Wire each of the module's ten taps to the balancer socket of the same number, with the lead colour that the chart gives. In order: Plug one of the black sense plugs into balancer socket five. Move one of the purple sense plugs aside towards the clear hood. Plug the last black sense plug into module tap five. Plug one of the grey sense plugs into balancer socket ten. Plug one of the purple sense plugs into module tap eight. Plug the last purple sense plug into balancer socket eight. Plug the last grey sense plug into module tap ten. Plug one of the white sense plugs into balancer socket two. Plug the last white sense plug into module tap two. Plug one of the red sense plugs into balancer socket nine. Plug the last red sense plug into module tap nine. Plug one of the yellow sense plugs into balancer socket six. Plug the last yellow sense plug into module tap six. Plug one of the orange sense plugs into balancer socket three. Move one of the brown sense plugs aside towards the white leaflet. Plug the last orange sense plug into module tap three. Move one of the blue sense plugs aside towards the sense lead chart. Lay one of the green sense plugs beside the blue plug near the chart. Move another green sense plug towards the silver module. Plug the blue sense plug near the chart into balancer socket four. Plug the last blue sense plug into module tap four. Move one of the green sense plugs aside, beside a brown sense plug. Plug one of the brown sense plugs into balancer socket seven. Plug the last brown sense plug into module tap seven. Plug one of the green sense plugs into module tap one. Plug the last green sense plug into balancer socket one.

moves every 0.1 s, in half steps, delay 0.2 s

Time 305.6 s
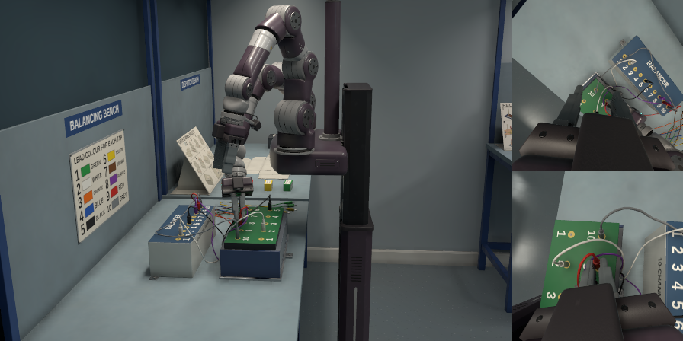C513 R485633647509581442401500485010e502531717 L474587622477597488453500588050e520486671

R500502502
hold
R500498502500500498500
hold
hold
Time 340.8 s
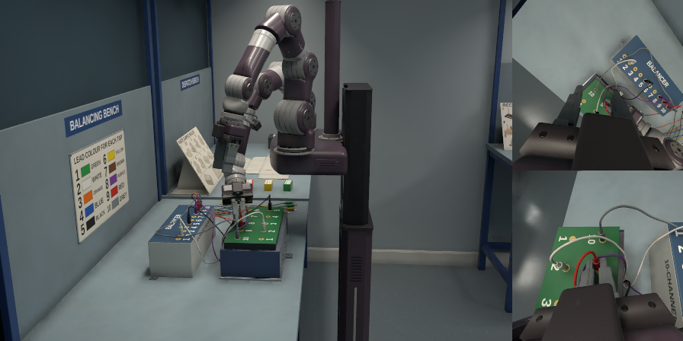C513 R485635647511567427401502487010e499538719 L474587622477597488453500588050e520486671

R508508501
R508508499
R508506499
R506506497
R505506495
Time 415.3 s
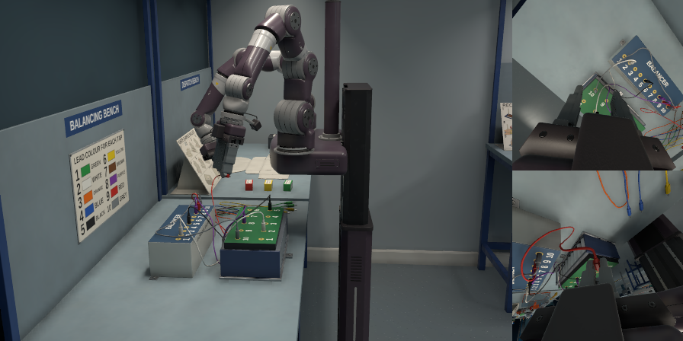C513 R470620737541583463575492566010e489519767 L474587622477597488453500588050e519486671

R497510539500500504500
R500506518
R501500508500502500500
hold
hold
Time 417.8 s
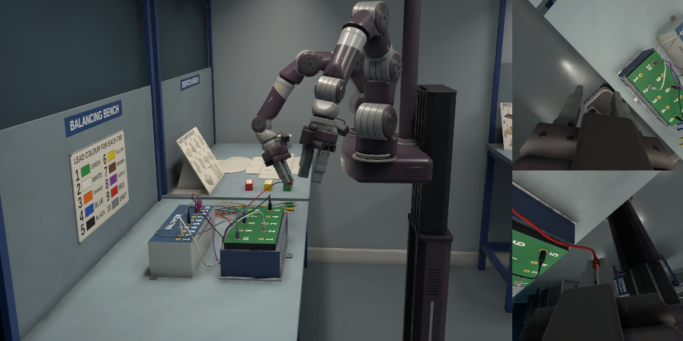C513 R526624722540585465566500575010e545521745 L531587594477597488452500588050e578486642

hold
hold
hold
hold
R500512502500502500500
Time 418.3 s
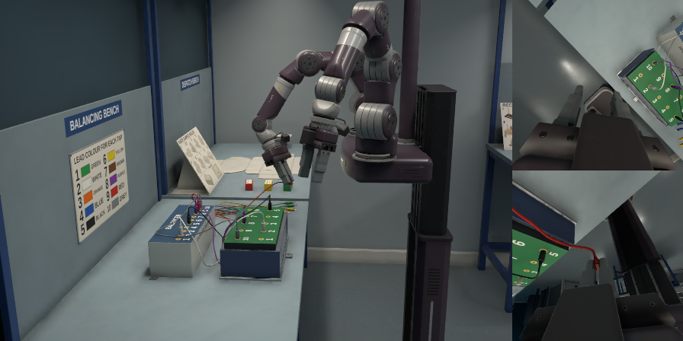C513 R526624722540585465566500575010e545521745 L532587593477597488452500588050e577486643

R498526500500504500500
R496552500500512500500
R494576499500518502500
R496594498500524502500
R496602500500528502500
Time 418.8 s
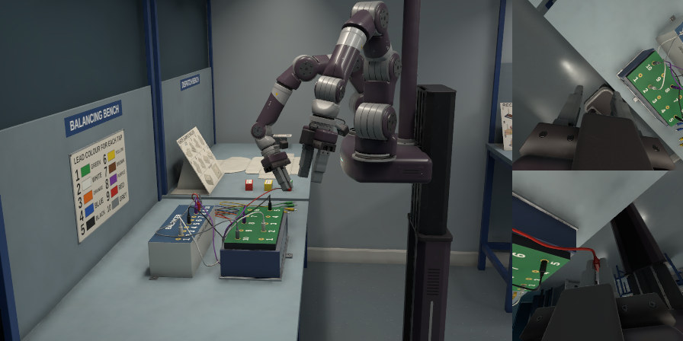C513 R525632722539584463570499571010e542525745 L532587594477597488452500588050e577486643

R496600500500526502500
R498590500500522504500
R500564502
R502538502500506504500
R502518502500502502500
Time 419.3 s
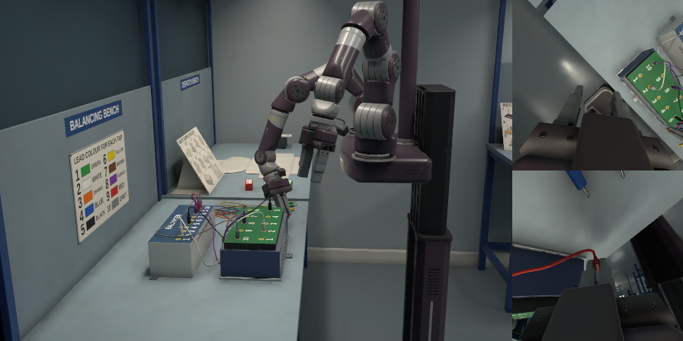C513 R524657721530584456583499556010e535544747 L532587594477597488452500588050e577486643

R502510502
hold
hold
hold
hold
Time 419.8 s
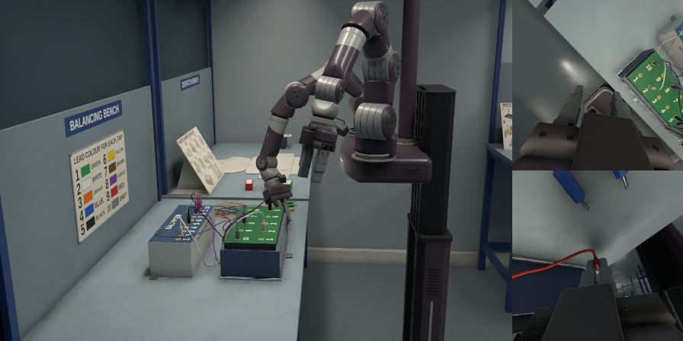C513 R524661722529585456584500555010e535549748 L532587594477597488452500588050e577486643

hold
hold
R502498500
hold
hold
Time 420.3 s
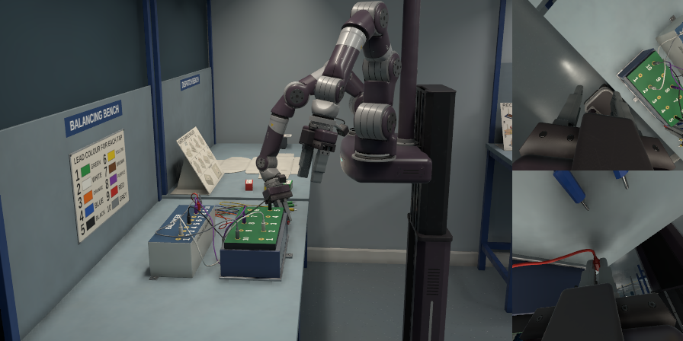C513 R524661722529585456584500555010e535549748 L532587594477597488452500588050e577486643

hold
R504502500
R504506500
R504510500
R502510502
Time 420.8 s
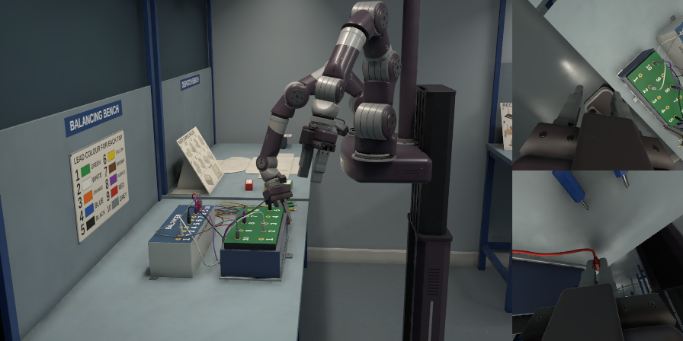C513 R524661721529585456584500555010e535549748 L532587594477597488452500588050e577486643

R502510502
R502510502
R502510500
R502510500
R502510500
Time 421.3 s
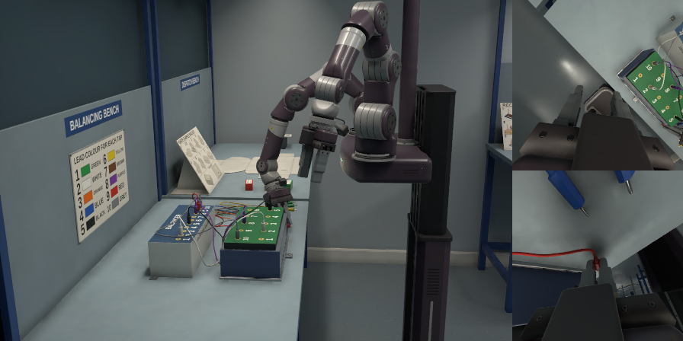C513 R524664721529585456584500555010e534551748 L532587594477597488452500588050e577486643

R502510502
R502508502
hold
hold
hold
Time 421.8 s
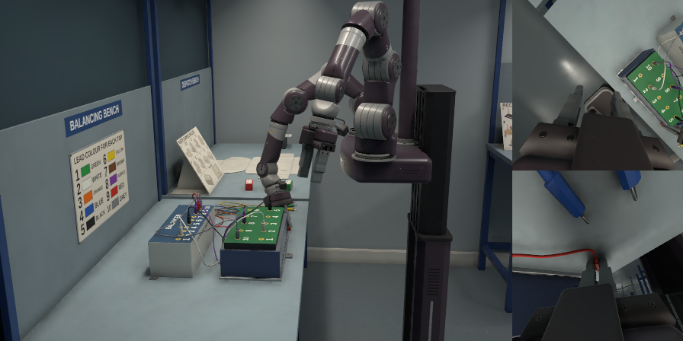C513 R524667721529585456584500555010e534554748 L532587594477597488452500588050e577486643

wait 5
R502498500500500500520
R502496500
hold
R502494502498500500510
R500480504
R499460506500500500500
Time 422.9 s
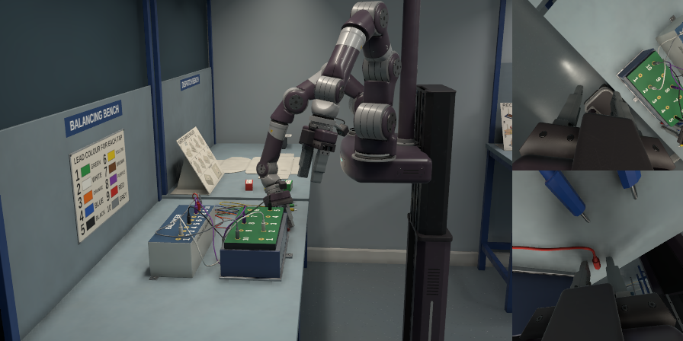C513 R524667721529585456584500555040e534554747 L532587594477597488452500588050e577486643

R499450506
R501450506
R500468504
hold
R502498500
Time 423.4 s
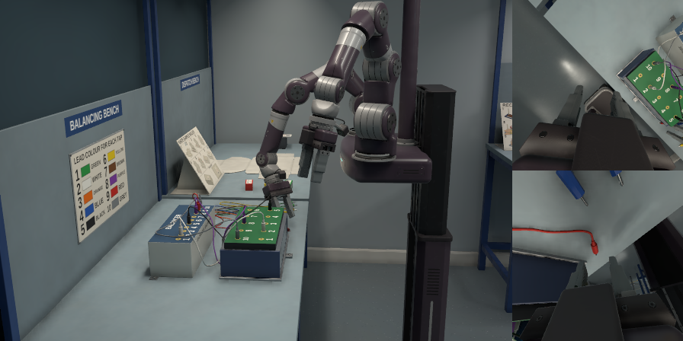C513 R523656722529585456584500555040e535546748 L532587594477597488452500588050e577486643

hold
R502498500500500500483
R502502502496500498500
R500506502489502495500
R500512500481502488500
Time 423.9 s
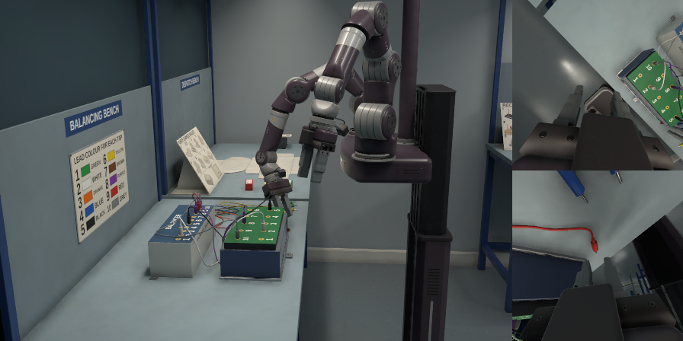C513 R523656722529585455584500555023e536544748 L532587594477597488452500588050e577486643

R500514498472502483500
R502516498466504480500
R502518500463506478500
R502524500467504480500
R502526500476504485500
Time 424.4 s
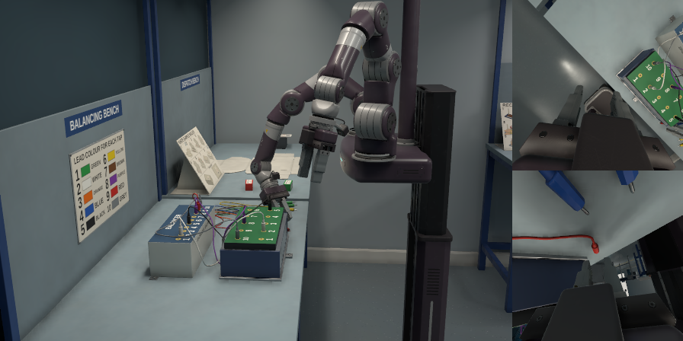C513 R523659722537571440585500553023e532556754 L532587594477597488452500588050e577486643

R502526500487502493500
R502520500
R502514500
R502508500500502502477
hold
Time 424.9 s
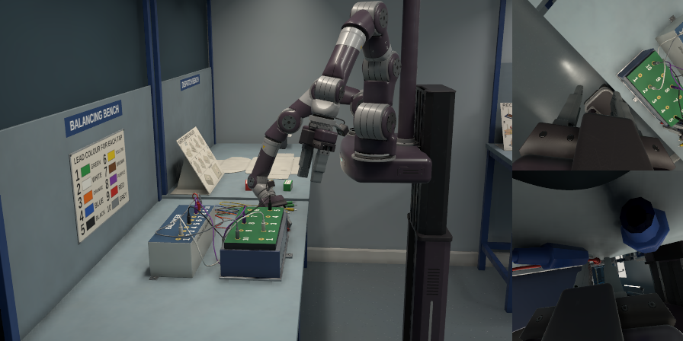C513 R523666722543554428586500551023e530574759 L532587594477597488452500588050e578486643

hold
hold
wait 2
R504496500
R502482500502502500500
R491448495504518496500
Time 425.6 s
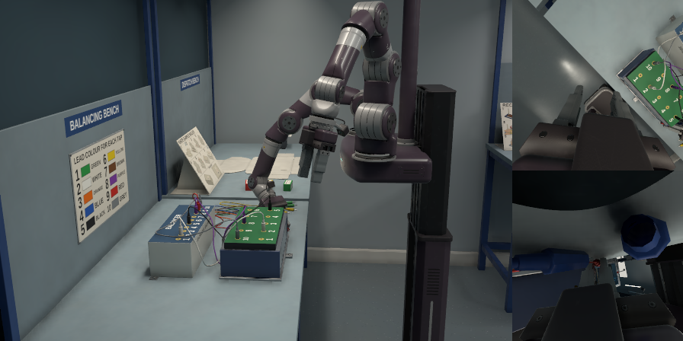C513 R523666722542554427586501551011e530574759 L532587594477597488452500588050e577486642

R483418492507538491500
R468400487508560485500
R458392487508578479500
R452394487505588473500
R453398491501592472500
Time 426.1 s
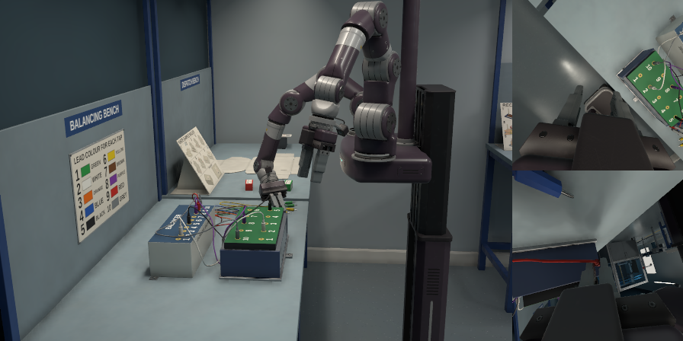C513 R518649720521556420598492520011e532557761 L532587594477597488452500588050e577486643

R451402495494592468500
R452404499488592465500
R454406503482590464500
R456408505478590462500
R456410501471586461500
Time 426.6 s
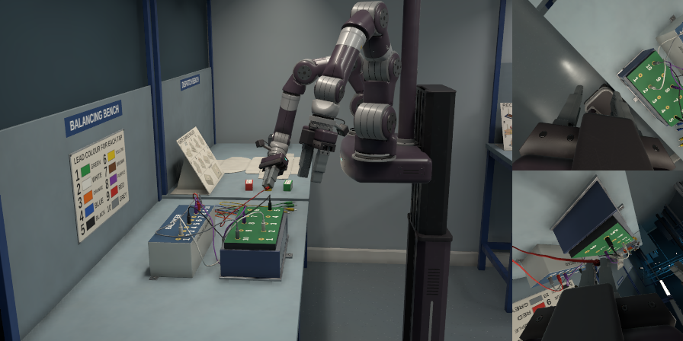C513 R505623718471556422576464446011e545529759 L532587594477597488452500588050e577486642

R453414491465584460500
R449428478459580456500
R448444464453576455500
R448466454448572454500
R452484451446572454500
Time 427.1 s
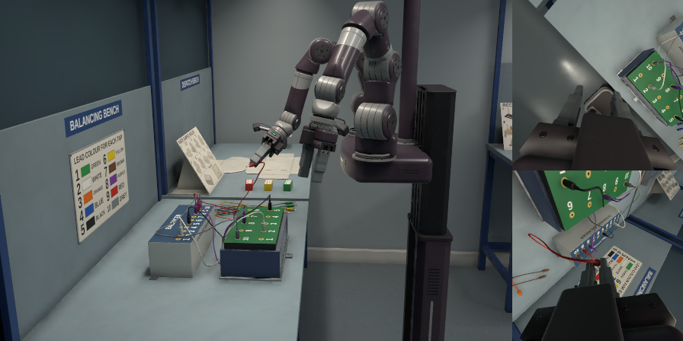C513 R493603715439553442503428431011e557510750 L532587594477597488452500588050e577486643

R458498450444572452500
R466504449442572452500
R476508446442570452500
R484508445444570452500
R489510443444570450500
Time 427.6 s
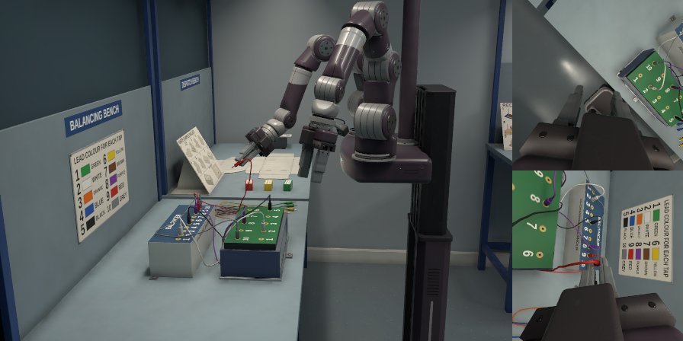C513 R481600702430557457441420492011e556508738 L532587594477597488452500588050e577486643

R497512438446568448500
R510518430459560440500
R522518425472550435500
R523508439484534447500
R518500462493518471500
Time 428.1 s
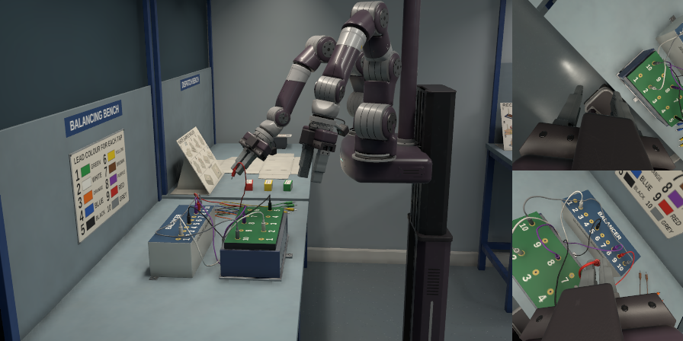C513 R480604687437571468427461556011e554508725 L532587594477597488452500588050e578486643

R512498481499508488500
R509498493500504496500
Re484482486
Re485484490
Re483484490
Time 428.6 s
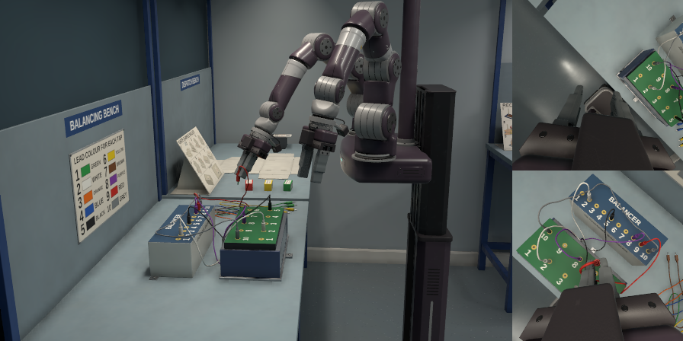C513 R483605678453584471431486571011e551506719 L532587594477597488452500588050e578486643

Re483484490
Re483484490
Re483484490
R502498502
Re478480484
Re478478484
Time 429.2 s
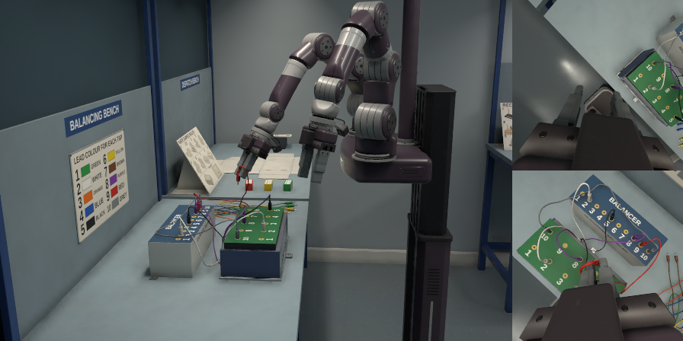C513 R483605678453583471431485571011e551506719 L532587593477597488452500588050e578486643

hold
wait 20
R503502490500502498500
R503506473498504496500
R503518453497508492500
R505528435495514489500
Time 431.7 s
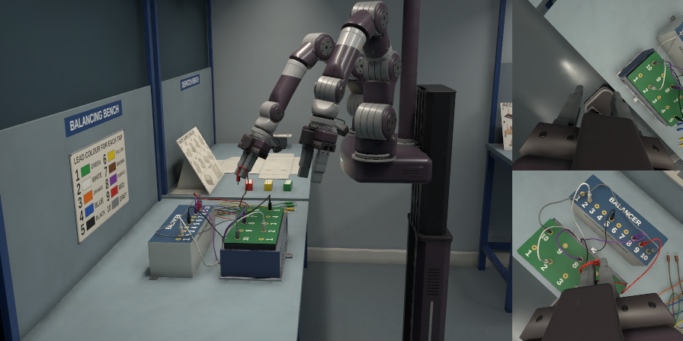C513 R483606677453584471431486571011e551507719 L532587594477597488452500588050e578486643

R506534427493522489500
R507534423491526493500
R508534425492526497500
R506538429492528501500
R506558447492528501500
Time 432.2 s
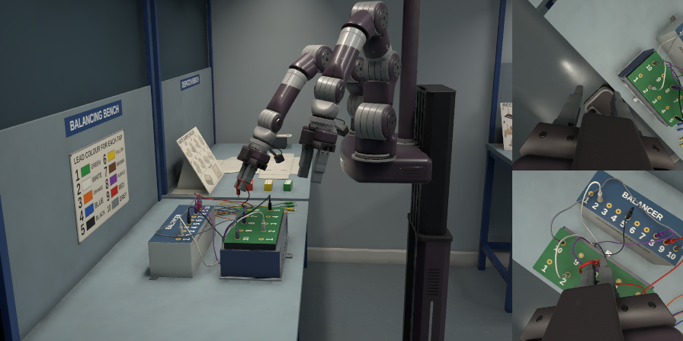C513 R484613660457586474441495581011e549517708 L532588593477597488452500588050e578486643

R504574467494528501500
R502562486
R502536496498506500500
R502514502
R504508504
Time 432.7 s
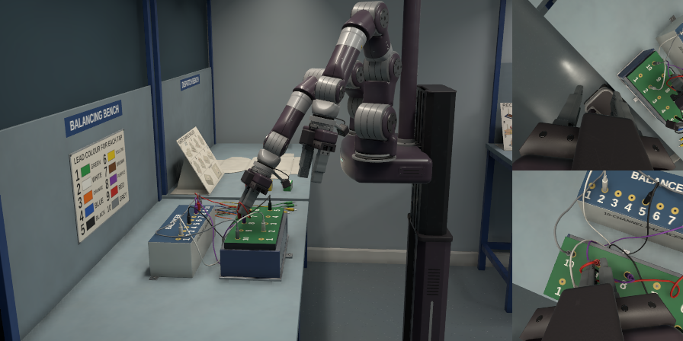C513 R485628648452586481461499592011e550535699 L532587593477597488452500588050e578486643

hold
R502500502
hold
hold
hold
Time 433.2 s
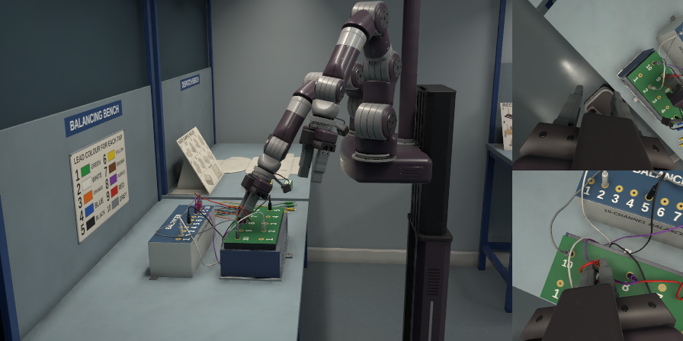C513 R485630648452586480461500592011e550537698 L532587594477597488452500588050e578486643

hold
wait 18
R505502506498500502500
R509506507498500504500
R509508507496500504500
R509508505496500504500
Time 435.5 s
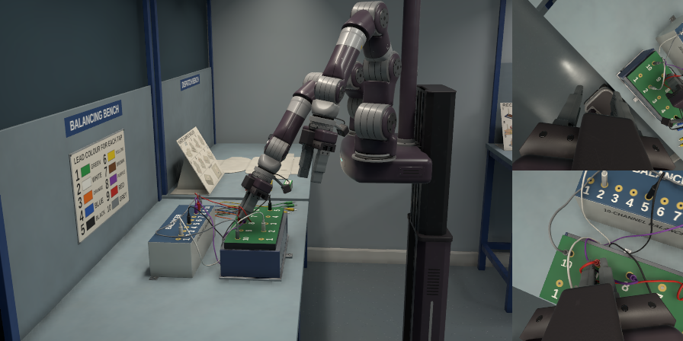C513 R485631648452585480461500592011e550537698 L532587593477597488452500588050e578486643

R504508504
R498506500
R496504500
R496504500
R500506502
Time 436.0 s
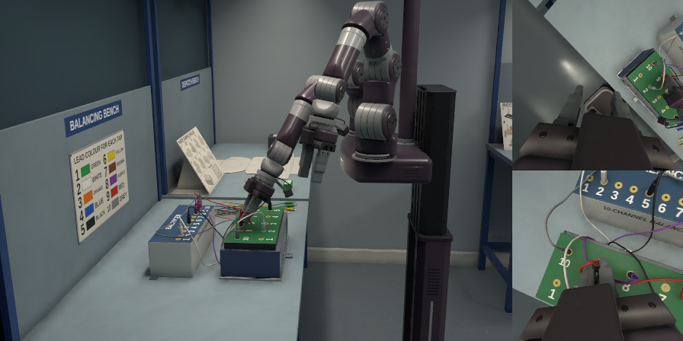C513 R486633648450584478461500592011e551540699 L532587594477597488452500588050e578486643

R502508502
R502510502
hold
hold
R500502504
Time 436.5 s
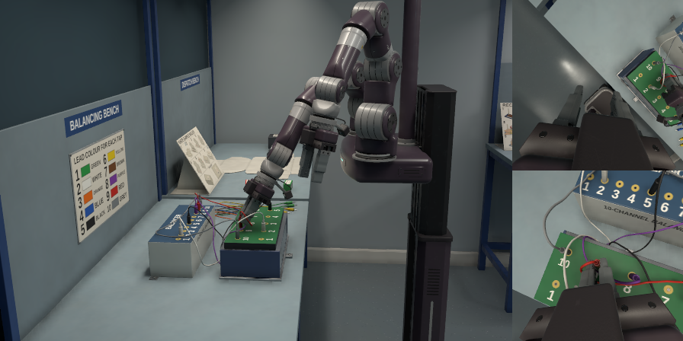C513 R486634648450584478461501592011e551541699 L532587593477597488452500588050e578486643

hold
R500506504
R500512504
R500516504
R500518504
R500522504
R500526504
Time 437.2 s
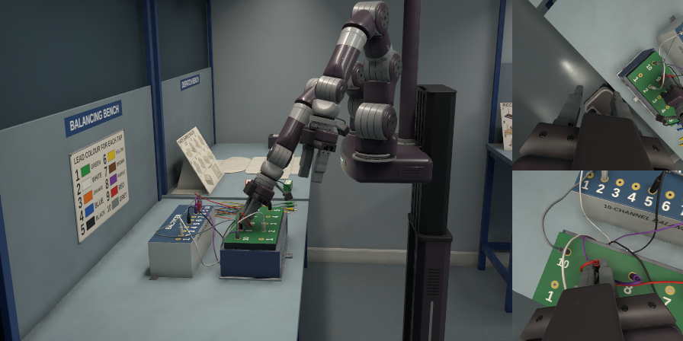C513 R486635648449583478461501592011e551542699 L532587594477597488452500588050e578486643

hold
hold
hold
hold
R500508504
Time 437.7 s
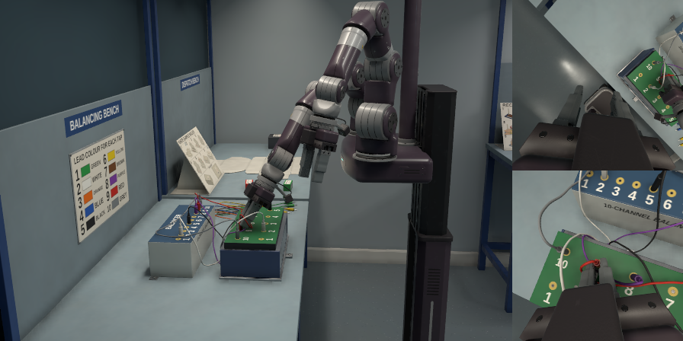C513 R486637648448583478461501592011e551544699 L532587594477597488452500588050e577486642

R502500504
R502494504
R502492502
hold
hold
hold
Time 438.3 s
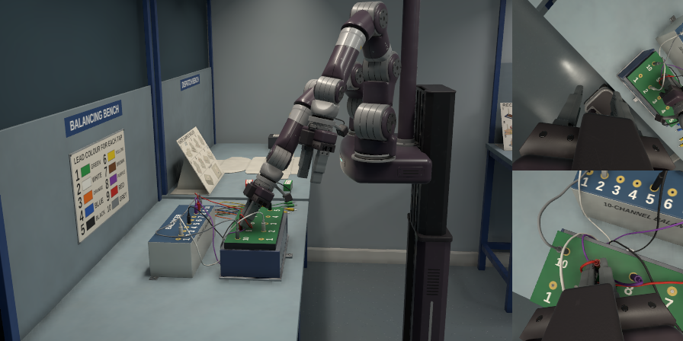C513 R486637648450584478461500592011e551543699 L531588593477597488452500588050e578486643

hold
R502498502
R502502502498500502510
R502504502498500502508
R502504504500500500500
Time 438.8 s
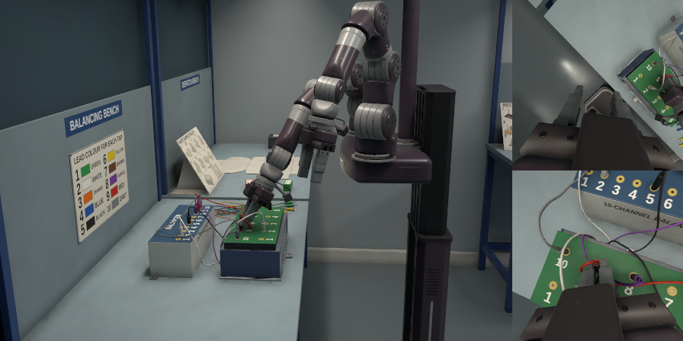C513 R486637648450584478461500592011e551543699 L532587593477597488452500588050e578486643

hold
R500498502
R502494502
R507486505
R517470508
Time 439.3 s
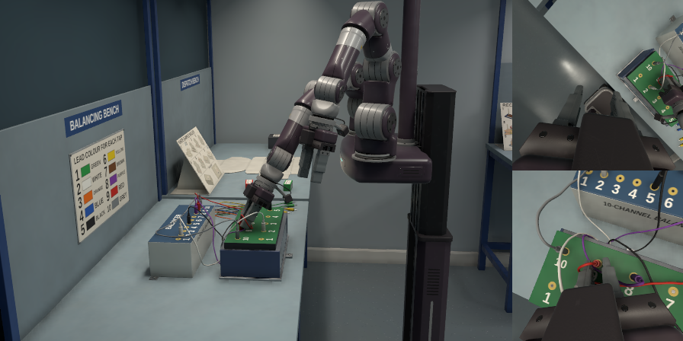C513 R486637648450584478461501592019e551544699 L532587593477597488452500588050e578486643

R525450511
R538420518
R547394521
R546384519
R538396518
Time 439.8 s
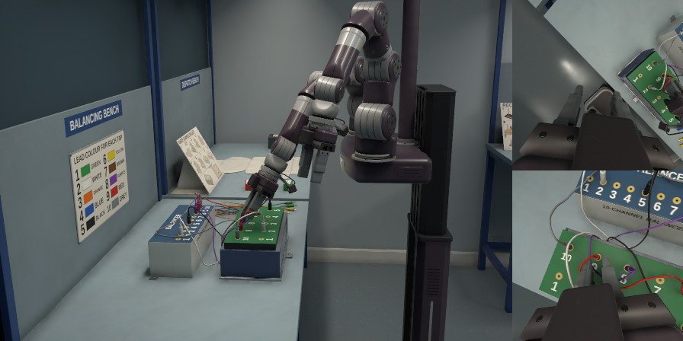C513 R490627650449583478461501592019e555534702 L532588593477597488452500588050e578486643

R523424511
R513452507
R504478504
R502492502
hold
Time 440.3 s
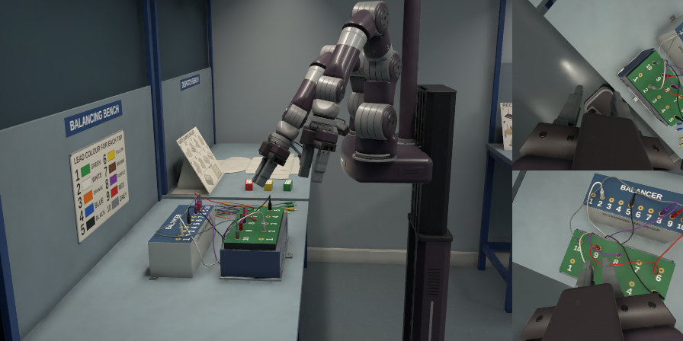C513 R498605654449583478461501592019e563515709 L532587594477597488452500588050e578486643

hold
B501500500
B507496500
B518490500
B531482500
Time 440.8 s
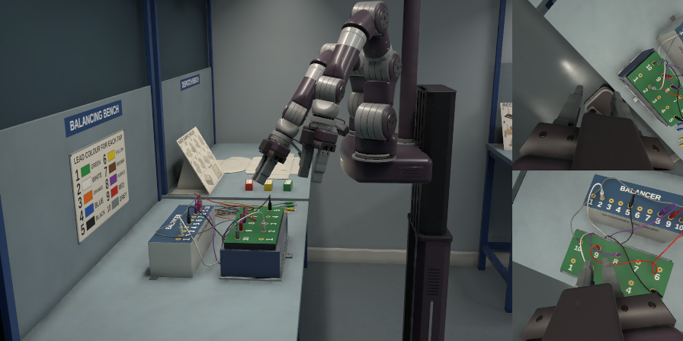C513 R498604654450584478461501592019e564515709 L532587594477597488452500588050e577486643

B543476500
B551472500
B554470501
B553470501
B549473500
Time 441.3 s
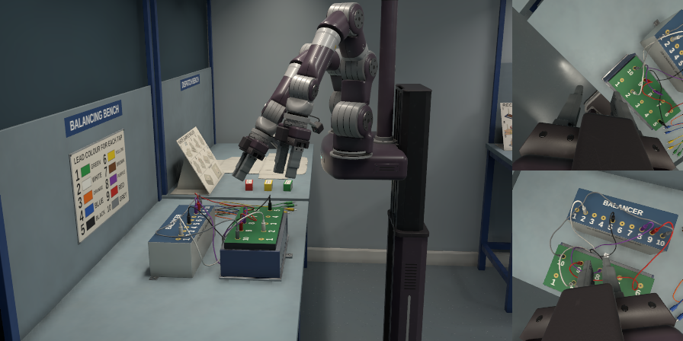C513 R479604667450584478461501592019e548515720 L513587607477597488452500588050e562486654

B541478500
B531483500
B517490500
hold
hold
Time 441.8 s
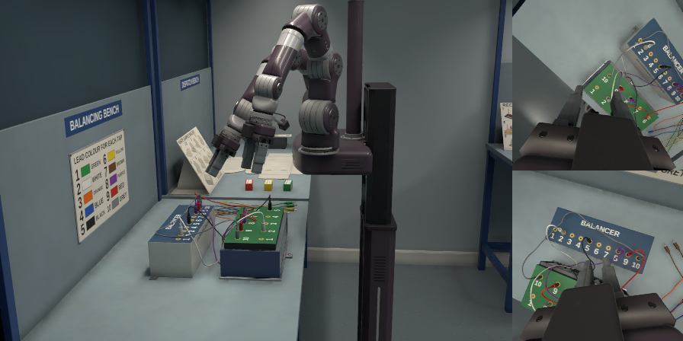C513 R459604681450584478461501592019e526515735 L493587621478597488452500588050e540486669

hold
hold
hold
hold
hold
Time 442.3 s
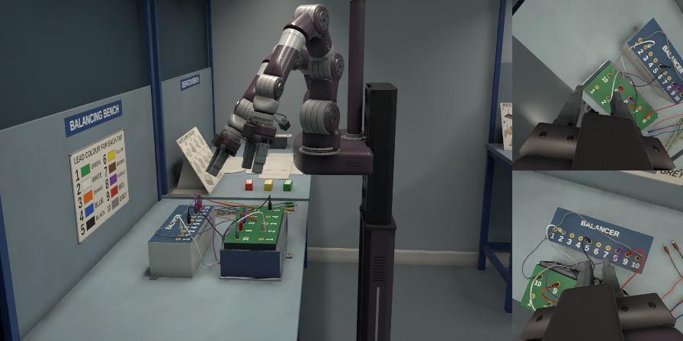C513 R460604681450584478461500592019e525515736 L494587621477597488452500588050e539486670

hold
hold
hold
R506498517502502498500
R512498539506502495500
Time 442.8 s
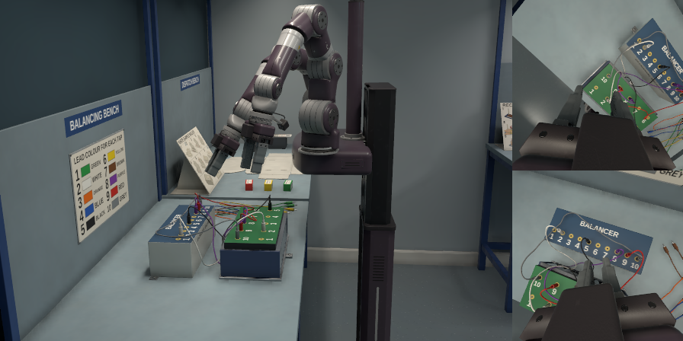C513 R459604681450584478461501592019e525515736 L493587621477597488452500588050e539486670

R524500572511506491500
R535504601515510486500
R544508626520514480500
R548512638525516473500
R552512641528518467500
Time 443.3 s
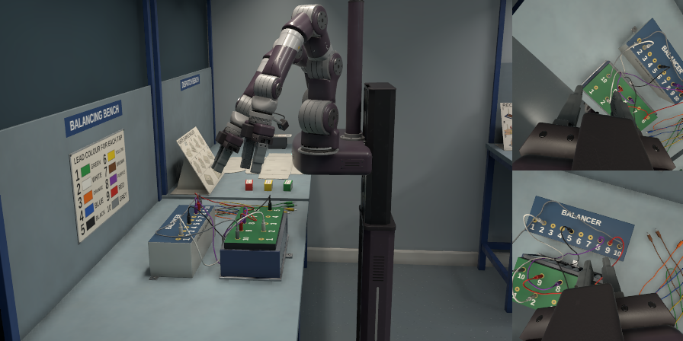C513 R465605697455589487466496594019e527510742 L493587621477597488452500588050e539486670

R558514638528520463500
R565518636525520457500
R573524631523522453507
R582536620519524450500
R588550607514526446512
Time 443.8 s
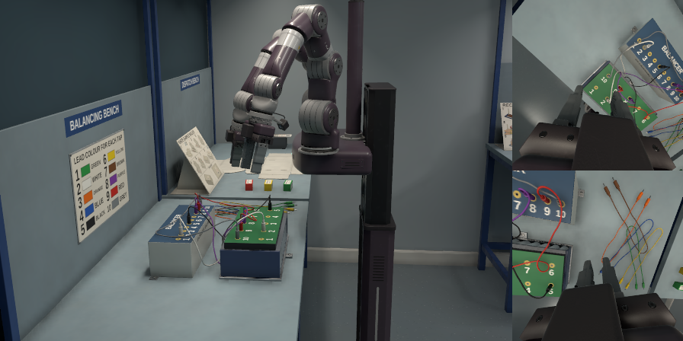C513 R479609732485598513477484596019e527502752 L493587621477597488452500588050e539486670

R591566592508526443500
R589576577502528443511
R589584562494532444500
R588588553488536449503
R586592547483540456500
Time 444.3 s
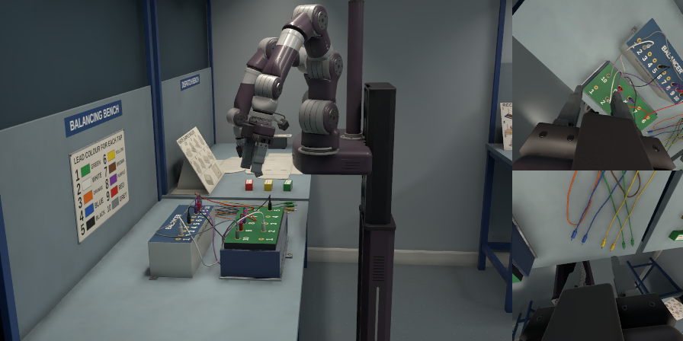C513 R501625756536592517492485599047e514509757 L493587621477597488452500588050e539486670

R581592541480546462500
R570588534481548472500
R555582528484544482500
R534564520491528491500
R517544510496514498500
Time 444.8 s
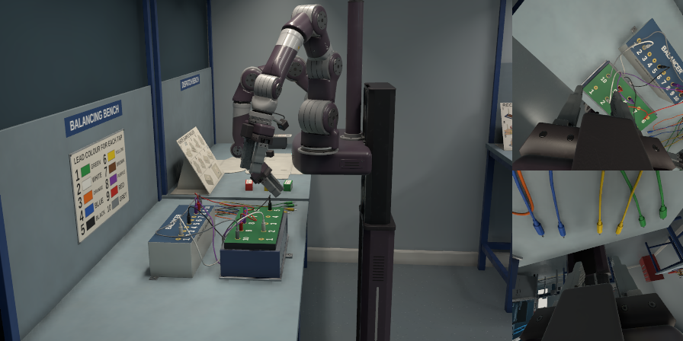C513 R521649767566573482528498596050e495536775 L493587621477597488452500588050e539486670

R506522503
hold
hold
hold
hold
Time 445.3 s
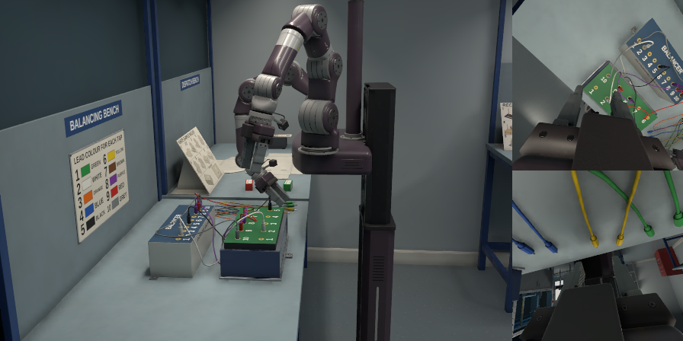C513 R524657769566571474537500593050e493548784 L493587621477597488452500588050e539486670

hold
R498506502500500500473
R494516503
R492530505500498500500
R495540507502496500500
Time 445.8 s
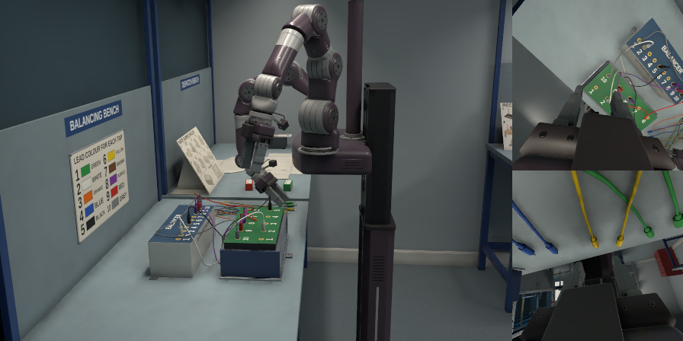C513 R523658769566571474537500593035e493548784 L493587621477597488452500588050e539486670

R496538504502496500500
R498530502
R500518502
R500510502
hold
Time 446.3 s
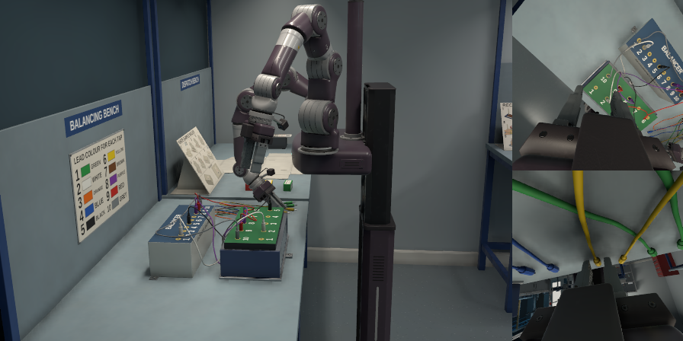C513 R522666770567570476535499594023e492557783 L493587621477597488452500588050e539486670

R500504500500500502477
hold
R502504502
hold
hold
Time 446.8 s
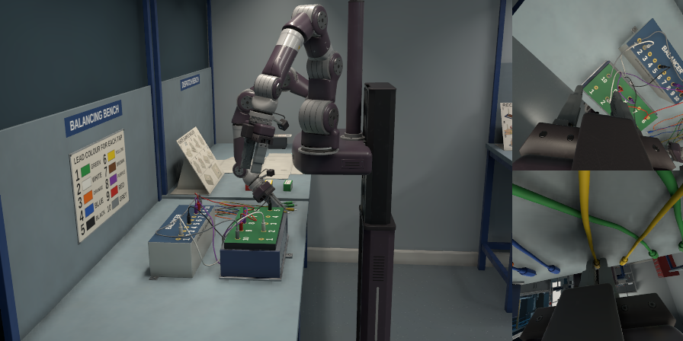C513 R522667770567570475535500594010e491558784 L493588621477597488452500588050e539486670

hold
R502498502
R500486498
R490460485502498504500
R476434466503496510500
R460420444506494517500
R446416428509492525500
